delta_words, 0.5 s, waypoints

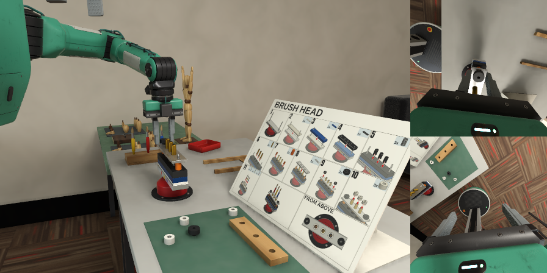R -162 -73 446, 0 100 0, -4 0 -100, 110. L -126 240 955, 0 100 0, 92 0 38, 34. Base. Camera 381, 0 24 97, 100 1 0

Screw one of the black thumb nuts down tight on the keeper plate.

R right 0 L right 0 tipaway 0 close 34 B500500500
